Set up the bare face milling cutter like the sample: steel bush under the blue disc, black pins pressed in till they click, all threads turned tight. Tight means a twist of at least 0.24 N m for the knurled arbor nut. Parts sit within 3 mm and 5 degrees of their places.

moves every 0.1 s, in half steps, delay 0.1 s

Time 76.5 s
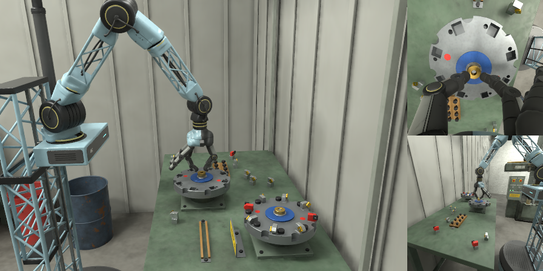C517 R494641594500600500400500496020t500477675i530625656m500520678r470625657e429481563

R500504498
R500508498500502498500m500499500
R500508500t500504500m500496500
R500506500
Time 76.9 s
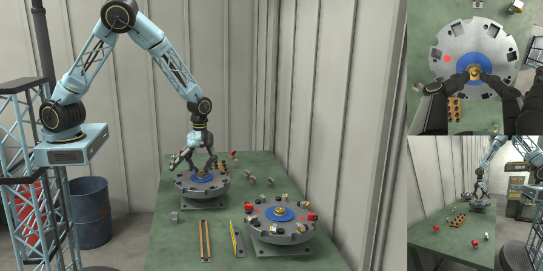C517 R494642594500600500400500497018t500478675i530625656m500519678r470625657e429481563

Rm500496500
Rt500504500m500495500
Rt500504500
Rt500504500m500494500
Rt500504500m500494499
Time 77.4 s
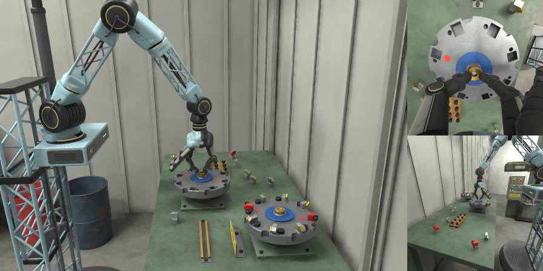C517 R494642594500600500400500497013t500481676i530625656m500518679r470625657e429481563

Rt500500501m500493499
R500504500500504500500
R500504500500522500500m500492499
R502504500500546500500m500492499
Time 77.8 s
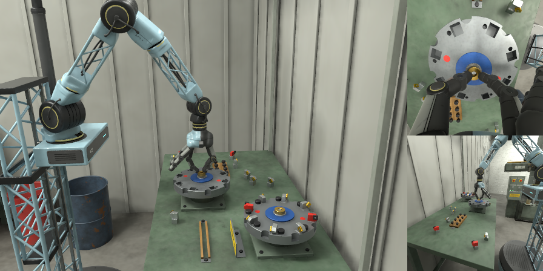C517 R494642594500600500400500504012t500481677i530625656m500517679r470625657e429481564

R504504501500576498500t500500499m500492499
R504506501500596498500m500491498
R504506503500606498500m500490498
R506506501498608498500t500505498i500499501m500490496r500499501
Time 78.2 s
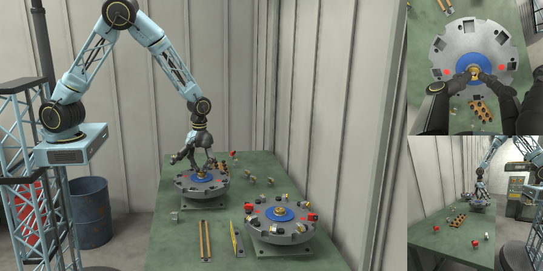C517 R494642594500600500417500556012t500480676i530625656m500516680r470625657e429479569

R506506499498606498500t500514495i500494505m500479490r500495504
R506506499498606498500t500521491i500493506m500468483r500493506
R506506497498608498500t500523490i500493506m500464481r500493506e502498559
R506506497498612498500i500492506m500464481r500492506
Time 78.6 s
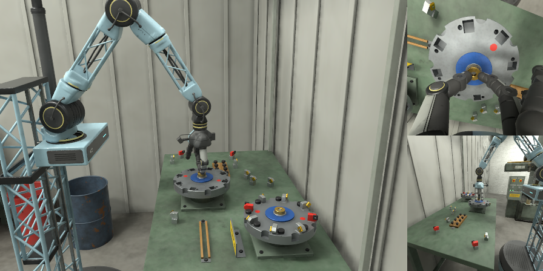C517 R494642594500600500482500598011t500481676i530620661m500516679r470620661e429478580

R505506495498612498500i500492506r500492506
R505506495498612498500i500492506r500492506
R505506495498612500500i500492505r500492505
R503506492498612500500i500492505r500492505e504504557
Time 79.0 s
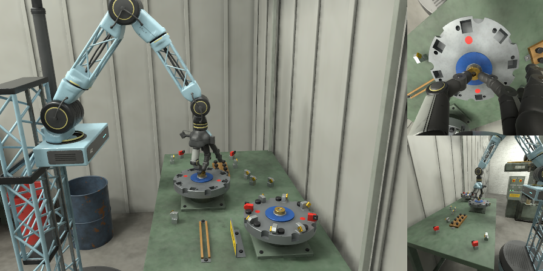C517 R495642594500600500561500580011t500481676i530611668m500516679r470611668e429477591

R501506492498612500500i500492505r500493504e504504559
R501506492498612500500i500492505r500492504e502506557
R499506492498612500500e503508555
R499506494498612500500i500497501r500494503e503510555
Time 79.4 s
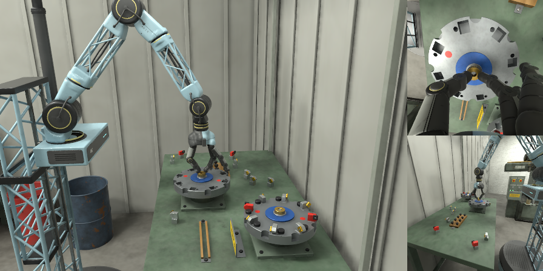C517 R495642593500600501600500508011t500481676i530601674m500516679r470601673e429478602

R499506494498610500500i500499500r500494502
R497506494498608500500
R497506495498608502500i500497501r500497501
R497506495500608502500
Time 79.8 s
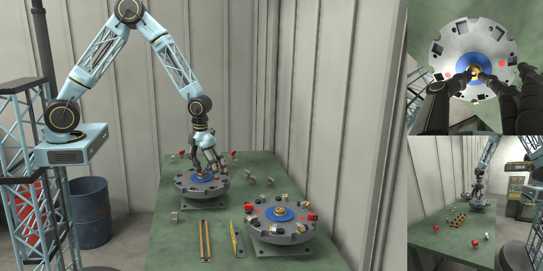C517 R495643592500600501574500433011t500481676i530599675m500516679r470594676e429479612

R496506497500606500500
R496506499498604500500i500498501e502520563
R496506499500602502500
R496506501500600502500
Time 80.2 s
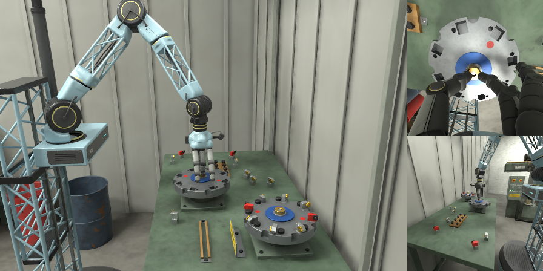C517 R494643592500600501505501400011t500481676i530596676m500516679r470594676e429482623

R496506501500600502500
R498506502500600502500e502530561
R497506504500598500500
R497506504500584500500
